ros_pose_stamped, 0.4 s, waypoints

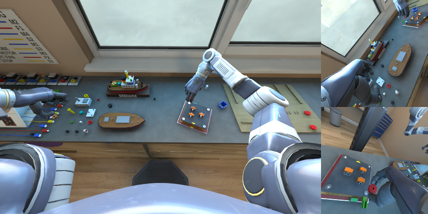R 510 -188 92, -1 0 -100, -74 67 1, 23, tips 14 26 124, 24 64 125, 6 64 125, -10 43 56, -22 42 51. L 345 421 232, 0 -1 -100, -88 48 0, 21, tips 17 -22 107, 17 -72 108, 6 -43 74, -10 -40 66, -21 -39 60. Base. Head 0 57. Camera 103 1 631, 54 0 -84, 0 -100 0
right_pose: {position: {x: 0.5097, y: -0.1881, z: 0.0921}, orientation: {x: 0.406, y: -0.914, z: -0.002, w: 0.002}}
right_gripper: {position: 0.0227}
right_thumb: {thumb_x: 0.0143, thumb_y: 0.0259, thumb_z: 0.1243}
right_index: {index_x: 0.0236, index_y: 0.0635, index_z: 0.1252}
right_middle: {middle_x: 0.0057, middle_y: 0.0637, middle_z: 0.1254}
right_ring: {ring_x: -0.0102, ring_y: 0.0432, ring_z: 0.0560}
right_little: {little_x: -0.0221, little_y: 0.0422, little_z: 0.0512}
left_pose: {position: {x: 0.3447, y: 0.4207, z: 0.2317}, orientation: {x: 0.508, y: -0.861, z: 0.002, w: 0.002}}
left_gripper: {position: 0.0205}
left_thumb: {thumb_x: 0.0170, thumb_y: -0.0222, thumb_z: 0.1066}
left_index: {index_x: 0.0167, index_y: -0.0720, index_z: 0.1075}
left_middle: {middle_x: 0.0061, middle_y: -0.0434, middle_z: 0.0742}
left_ring: {ring_x: -0.0097, ring_y: -0.0402, ring_z: 0.0663}
left_little: {little_x: -0.0214, little_y: -0.0391, little_z: 0.0597}
base: {forward: 0.0000, left: 0.0000, turn_left: 0.000}
head: {pan: 0.000, tilt: 1.000}

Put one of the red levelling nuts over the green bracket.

right_pose: {position: {x: 0.5141, y: -0.1870, z: 0.0799}, orientation: {x: 0.410, y: -0.912, z: 0.000, w: -0.001}}
right_gripper: {position: 0.0082}
right_thumb: {thumb_x: 0.0153, thumb_y: 0.0369, thumb_z: 0.1222}
right_index: {index_x: 0.0226, index_y: 0.0586, index_z: 0.1242}
right_middle: {middle_x: 0.0057, middle_y: 0.0568, middle_z: 0.1233}
right_ring: {ring_x: -0.0106, ring_y: 0.0428, ring_z: 0.0556}
right_little: {little_x: -0.0214, little_y: 0.0414, little_z: 0.0517}
left_pose: {position: {x: 0.3444, y: 0.4205, z: 0.2320}, orientation: {x: 0.508, y: -0.861, z: 0.002, w: 0.002}}
left_gripper: {position: 0.0206}
left_thumb: {thumb_x: 0.0173, thumb_y: -0.0225, thumb_z: 0.1067}
left_index: {index_x: 0.0167, index_y: -0.0721, index_z: 0.1076}
left_middle: {middle_x: 0.0061, middle_y: -0.0432, middle_z: 0.0747}
left_ring: {ring_x: -0.0098, ring_y: -0.0405, ring_z: 0.0667}
left_little: {little_x: -0.0211, little_y: -0.0384, little_z: 0.0589}
